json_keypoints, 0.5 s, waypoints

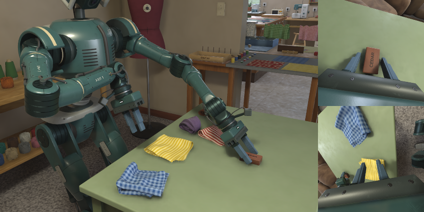R 372 -103 916, 42 1 -91, -91 0 -42, 30. L 718 88 818, 68 0 -73, 0 -100 0, 58. Base. Camera 974 -866 1362, -52 78 -35, 83 55 -2
{"right": {"points": [321.0, -104.3, 1024.6, 394.4, -103.2, 926.4, 348.7, -103.0, 905.2]}, "left": {"points": [636.2, 88.3, 905.7, 717.6, 49.0, 817.6, 717.9, 127.5, 817.9]}, "base": [0.0, 0.0, 0.000]}

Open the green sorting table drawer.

{"left": {"points": [637.4, 88.8, 906.1, 718.1, 62.5, 817.3, 718.4, 114.8, 817.4]}, "base": [0.2, 0.2, 0.000]}
